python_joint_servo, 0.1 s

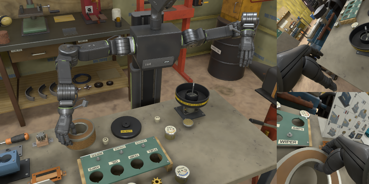R joints 115 74 -122 77 -94 55 -140, 553 -529 105, -2 19 -98, 84 -52 -12, 27, tips 14 18 105, 18 58 105, 3 58 105, -10 56 103, -23 53 92. L joints 142 84 -108 117 105 -81 11, 415 326 292, 0 -1 -100, -90 43 0, 81, tips 13 7 104, 18 -86 105, 3 -86 105, -11 -86 102, -23 -84 88. Torso joints 662. Base. Camera 1315 -452 850, -79 22 -57, 27 96 0
right.servo_j([2.012, 1.288, -2.125, 1.347, -1.637, 0.964, -2.438])
right.gripper.move(0.027)
right.move_thumb(0.014, 0.018, 0.105)
right.move_index(0.018, 0.058, 0.105)
right.move_middle(0.003, 0.058, 0.105)
right.move_ring(-0.010, 0.056, 0.103)
right.move_little(-0.023, 0.053, 0.092)
left.servo_j([2.484, 1.466, -1.880, 2.037, 1.831, -1.417, 0.184])
left.gripper.move(0.081)
left.move_thumb(0.013, 0.007, 0.104)
left.move_index(0.018, -0.086, 0.105)
left.move_middle(0.003, -0.086, 0.105)
left.move_ring(-0.011, -0.086, 0.102)
left.move_little(-0.023, -0.084, 0.088)
torso.move(0.662)
base.move(0.000, 0.000, 0.000)

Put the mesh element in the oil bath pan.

right.servo_j([2.077, 1.315, -2.096, 1.589, -1.736, 1.071, -2.266])
right.gripper.move(0.013)
right.move_thumb(0.016, 0.055, 0.089)
right.move_index(0.017, 0.038, 0.098)
right.move_middle(0.004, 0.047, 0.101)
right.move_ring(-0.010, 0.049, 0.101)
left.servo_j([2.485, 1.467, -1.880, 2.038, 1.831, -1.418, 0.184])
left.gripper.move(0.080)
left.move_thumb(0.013, 0.007, 0.105)
left.move_little(-0.024, -0.085, 0.088)
